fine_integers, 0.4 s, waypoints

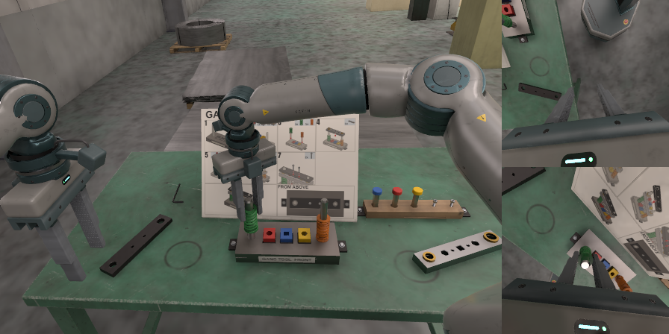R 637 75 973, 0 0 -100, 25 -97 0, 33. L 486 379 1087, 0 0 -100, -94 34 0, 57. Base. Camera 45 193 1485, 82 -18 -54, -26 -96 -7
63676,7473,97288,31165,3938,27,3326,48593,37917,108743,-18068,25678,62,5732,0,0,0

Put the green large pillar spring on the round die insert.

63625,7279,94488,31135,4024,-1,34,48480,37853,108756,-17949,25742,158,5732,5,-10,-3
